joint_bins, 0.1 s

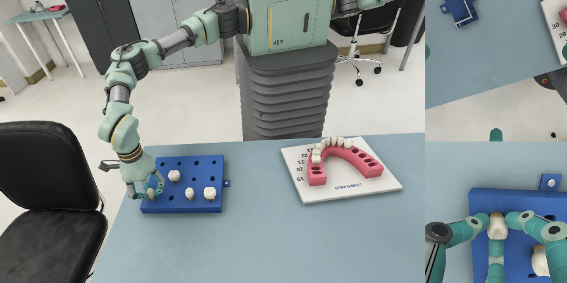R joints 82 64 -90 71 -121 99 14, 506 -529 59, 0 0 -100, -80 60 0, 20, tips 0 -16 148, 17 10 147, -16 9 148. L joints 116 39 -107 69 -112 120 -103, 576 323 291, 0 0 -100, 0 -100 0, 142, tips 0 82 147, 71 -41 147, -71 -41 147. Torso joints 295. Base. Camera 987 -313 628, -76 -1 -65, 9 99 -13

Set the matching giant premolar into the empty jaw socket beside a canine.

133 129 127 129 126 134 126 7 128 133 125 120 123 124 135 124 124 128 128 128 128 128 128 128 255 128 128 128 128 128 128 128 128 128 128 128 128 128
